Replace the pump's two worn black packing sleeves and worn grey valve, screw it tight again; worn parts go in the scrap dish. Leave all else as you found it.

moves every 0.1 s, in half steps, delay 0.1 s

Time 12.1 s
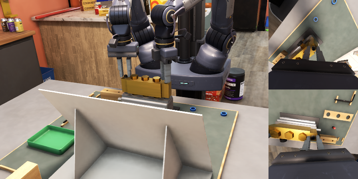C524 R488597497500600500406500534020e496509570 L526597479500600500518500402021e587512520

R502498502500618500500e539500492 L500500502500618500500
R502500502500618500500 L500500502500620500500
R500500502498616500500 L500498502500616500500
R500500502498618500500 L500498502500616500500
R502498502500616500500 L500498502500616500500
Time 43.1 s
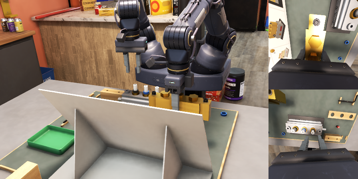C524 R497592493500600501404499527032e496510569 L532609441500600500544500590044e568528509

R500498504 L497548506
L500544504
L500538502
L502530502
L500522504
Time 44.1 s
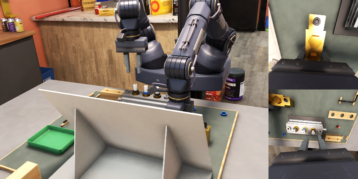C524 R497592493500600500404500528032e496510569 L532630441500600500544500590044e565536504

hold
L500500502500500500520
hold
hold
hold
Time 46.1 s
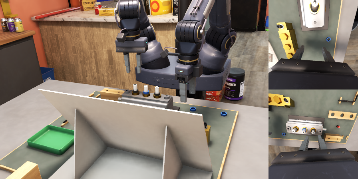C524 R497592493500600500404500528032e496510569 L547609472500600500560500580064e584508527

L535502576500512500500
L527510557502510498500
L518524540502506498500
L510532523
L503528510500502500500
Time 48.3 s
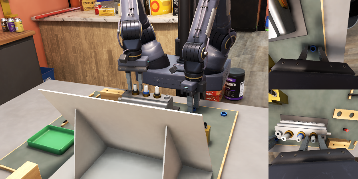C524 R497611493500600500404500528032e496514562 L553633486500600500566500575036e581511524

L500498502
hold
hold
R500498502500500500468 L500498502500500500464
hold
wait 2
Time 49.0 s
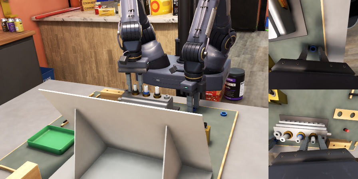C524 R497612493500600500404500528032e496514562 L553633486500600500566500575036e581511524

hold
hold
hold
hold
R502496502 L500496502
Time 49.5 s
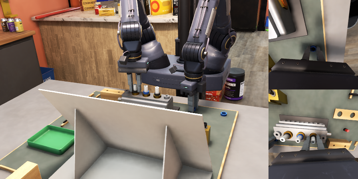C524 R497612493500600500404500528021e496514562 L553633486500600500566500575021e581511524

R502482502 L500480502
R500462502 L502458502
R500446502 L502432502
R496442500 L500412502
R475450486494502501500 L490394503500504500500
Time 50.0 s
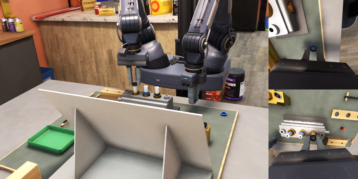C524 R497601493500600500404500528021e496512566 L553618486500600500566500575021e588506531

R449470469488504503500 L476392504500512500500
R420498450482504504500 L445404507500528500500
R405522439477504508500 L414430512500542498500
R398530436477506508500 L392460516500552498500
R394530436475508510500 L382480519500558500500
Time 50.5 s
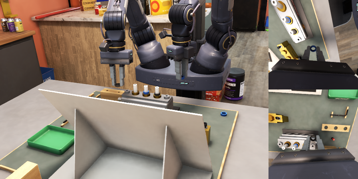C524 R476602479495599484405500532021e489516562 L535597488500600500585500552021e587504536

R398530436475506510500 L386494517500556500500
R398528436475506510500 L392496518500554502500
R399528438475506510500 L406496515500546502500
R401528438475506510500 L418494512500542502500
R409526443477506510500 L433496510500534500500
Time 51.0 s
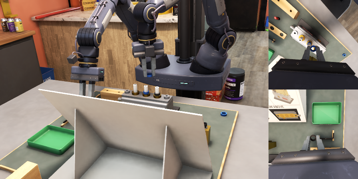C524 R447610462485592463407500538021e479528553 L507595492500600500600500506021e570511531

R420524450481506508500 L449498509500526500500
R434528455483504506500 L461498508500520502500
R450538461487502507500 L473496505500514502500
R469544471491502505500 L488498503500508500500
R484548480
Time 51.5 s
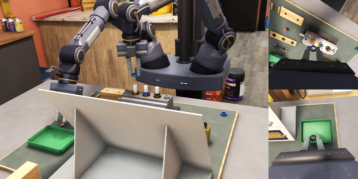C524 R431620450479585453409500541021e472542546 L497595493500600500599500489021e563515530

R493544487
R497538492498500500500 L502498502
R500528496
R500518498
R500508500
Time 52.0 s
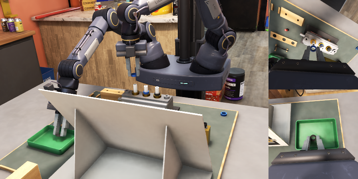C524 R429629448479585451409500541021e471549543 L497595493500600500599500489021e563515530

R502502500
hold
hold
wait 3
R504496502
hold
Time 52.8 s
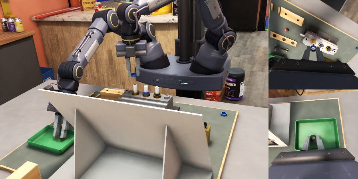C524 R429630447479585452409500541021e470550543 L497595493500600500599500489021e563515530

hold
hold
R502498500500500500511
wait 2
R502498502
hold
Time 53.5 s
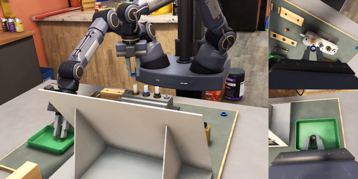C524 R429629447479585452409500541031e471550543 L497595493500600500599500489021e563515530

hold
R502490502 L502506500
R502478502 L502520500
R502466502 L502528500
R502456500 L504530500
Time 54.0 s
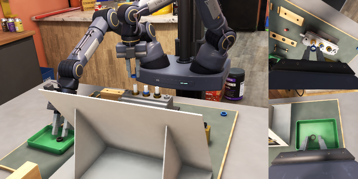C524 R429628447479585452409500541032e471549543 L497597493500600500599500489021e563515529

R510452519506498499500 L504526502
R525450553517496494500 L502522502
R536450582525494490500 L502516502
R543446599531492487500 L502512500
R546444605533490487500 L502508500
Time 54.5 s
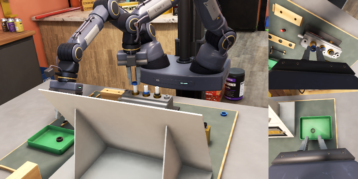C524 R434615457483590460408500538032e472537550 L497604493500600500599500489021e561517528

R545446601533492487500
R543450595531492489500
R536456582529492491500
R530462569525494492500
R525468557521496494500
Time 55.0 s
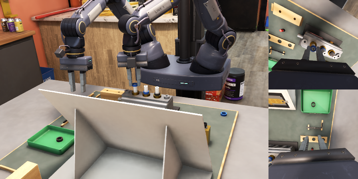C524 R445600485496599489405500530032e475521563 L497605493500600500599500489021e561517528

R520474546517496496500
R515480536513498495500
R512488523506498497500
hold
hold
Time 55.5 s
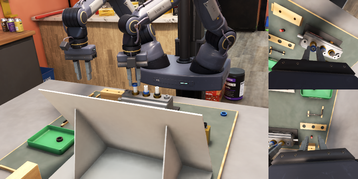C524 R449595494500600499404500528032e476518566 L497605493500600500599500489021e561517528

hold
hold
L502508502
L502516502
L502520502
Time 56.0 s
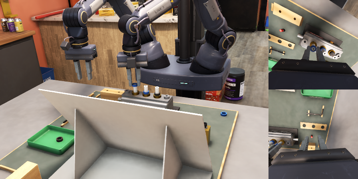C524 R449595494500600500404500528032e476518566 L497606493500600500599500489021e561517528

L502518500
L502516502
L502514502
L502510500
L502506500
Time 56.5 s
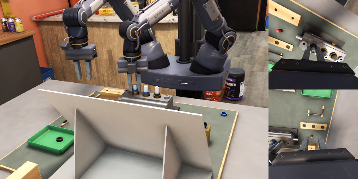C524 R449595494500600500404500528032e476518566 L497611493500600500599500489021e559519527

hold
hold
L502502502500500500511
hold
hold
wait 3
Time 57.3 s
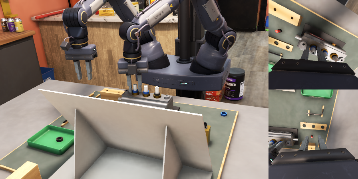C524 R449595494500600500404500528032e476518566 L497612493500600500599500489031e559519527

L500490500
L502474500
R502496502 L502454502
L502442502
R518496500e513500491 L518442498
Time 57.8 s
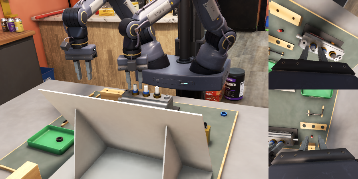C524 R449595494500600500404500528032e476518566 L497607493500600500599500489032e561517528

R545496494e525494492 L545454490
R580494488e531488495 L578474481
R606492484 L605496476
R624492482 L619512471
R628492480 L619516471
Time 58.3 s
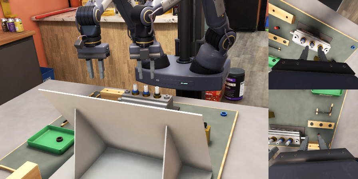C524 R465594491500600499404500528032e483515566 L512598489500600500599500489032e574510529

R628492480 L621514472
R624492484 L619514473
R616494485 L621514472
R604494486 L621514472
R586494488 L615514473
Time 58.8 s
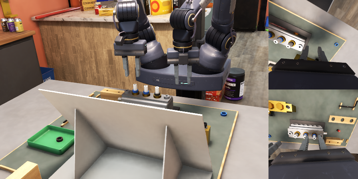C524 R499593486500600500404500528032e497514562 L546602481500600500599500489032e594506530

R569494491 L609512476
R555496493 L603514478
R539496496500500500500 L582520482
R522498498 L562530486
R508498501 L535540493
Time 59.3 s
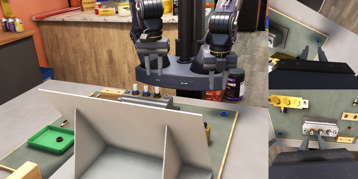C524 R518592483500600500404500528032e506515559 L576608473500600500599500489032e607506530

L516540500
L506532503
L500520502
hold
hold
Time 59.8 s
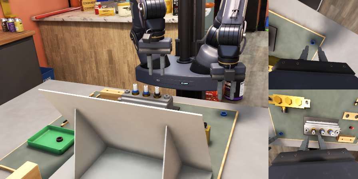C524 R518591483500600500404500528032e506515559 L579616472500600500599500489032e606507527

hold
hold
hold
R498500504 L498498502
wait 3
R498518502 L498518502500500500504
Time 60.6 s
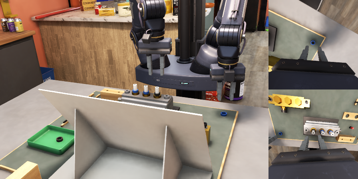C524 R518592483500600500404500528032e506515559 L579617472500600500599500489032e605507526

R498538502 L498540504
R498550502 L498548502
R500550504 L498546502
R502544504 L500538504
R500538502 L500530504
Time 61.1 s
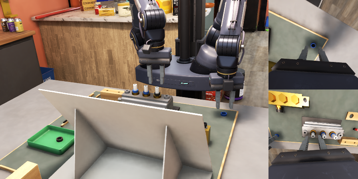C524 R518602483500600500404500528032e506517556 L579626472500600501599500489036e602510521

R500534502 L500522502
R500528502 L500516502
R500520504 L500508502
R498514504
R498506502
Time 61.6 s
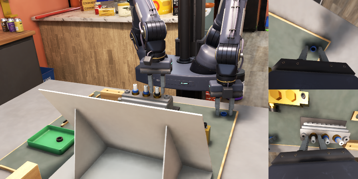C524 R518611483500600500404500528032e506520554 L579633472500600500599500489036e600513517

hold
hold
R500498502500500500468 L500498502498500500464
hold
hold
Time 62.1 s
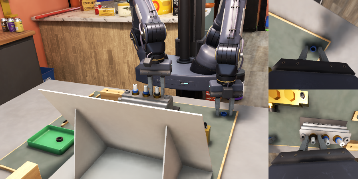C524 R518611483500600500404500528032e506520553 L579632472500600500599500489036e600513517

hold
hold
hold
R500496504 L498494502
R500480504 L498478502
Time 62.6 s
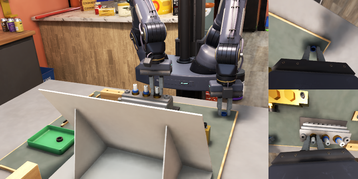C524 R518611483500600500404500528021e506520553 L579632472500600500599500489021e600512518

R500462502 L500458502
R500446502 L500434504
R494440501 L498414504500502500500
R469448493494502501500 L492394503502508500500
R437468484490502503500 L479390506502518500500
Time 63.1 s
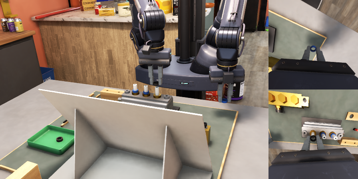C524 R515599482499600498404500528021e504516557 L578613473500600500599500487021e606506528

R406494475485504505500 L449402509500544500500
R387516467482506504500 L418430516500572498500
R375526464479506506500 L400458518500590498500
R377526466479504508500 L396484520500594500500
R379524466479504508500 L396494520500594500500
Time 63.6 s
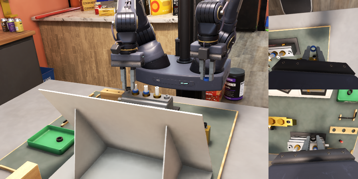C524 R488601474495599484405500532021e496517558 L560596476500600500576500435021e606505532

R379524466479506508500 L394494520500594500500
R377524464479506508500 L398494520500592500500
R377524464479506508500 L406496519500586502500
R383522467479506508500 L420496516500574502500
R383522467479504508500 L428496515500564502500
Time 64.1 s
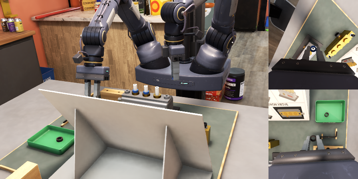C524 R451609463486593465407500537021e480526554 L530595481500600500494500400021e592510522

R391520467481504506500 L441496512500552500500
R402520472483504506500 L453498510500542500500
R414524474485504507500 L465498509500534500500
R430530475487504505500 L477498506500522502500
R454542479492502503500 L489498505500512502500
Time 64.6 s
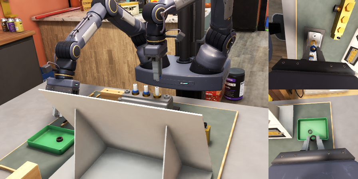C524 R425616455480586453409500541021e468540550 L518595483500600500458500409021e584513519

R475550484 L498498502
R491548489498500502500
R497540492
R498530496
R500520496
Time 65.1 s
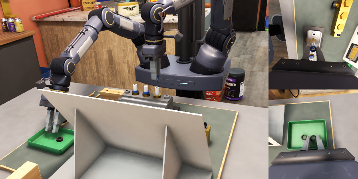C524 R421628452479585451409500541021e466548547 L517595483500600500456500410021e584514519

R502508498
hold
R500498502 L502498502
hold
R502498502
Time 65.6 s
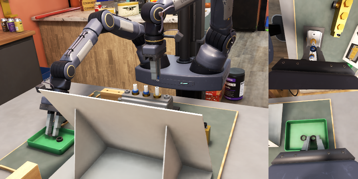C524 R421630451479585451409500541021e465551546 L518595483500600500456500410021e584514519

hold
hold
L504500500
hold
hold
L502498502
hold
R502498502500500500511
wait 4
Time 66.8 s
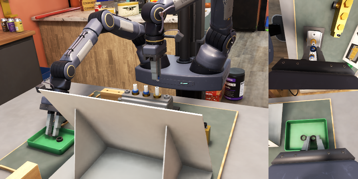C524 R421630451479585451409500541021e465551546 L518595483500600500456500410021e585513519

hold
hold
hold
R502490502 L502506502
R502478502 L502520500
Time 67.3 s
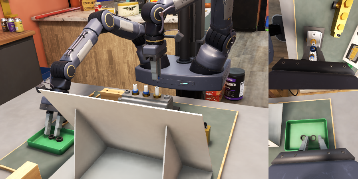C524 R421629451479585451409500541032e465550546 L518596483500600500456500410021e584514519

R502466502 L502530500
R502456502 L502530502
R514448517506494499500 L502526502
R536442546517482494500 L502520502
R554434569527472491500 L502516502
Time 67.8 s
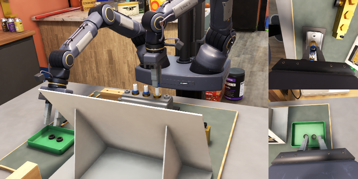C524 R425617456483588455406500535032e466542550 L518603483500600500456500410021e583515517

R564426585531466491500 L502512502
R568426589533464493500 L502508500
R566426589535464495500
R560428584534466497500
R555434578532470497500
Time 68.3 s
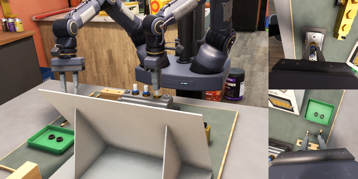C524 R440599476498597477400499507032e469528560 L518605483500600500456500410021e583516516

R546444565526476499500
R537456554522480500500
R530466543518484502500
R521474530512488501500
R512484519508492501500
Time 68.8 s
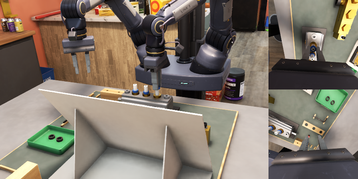C524 R450586491500600498401500486032e474519567 L518605483500600500456500410021e583516516

hold
hold
R502498502
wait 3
R504498500
R506498501
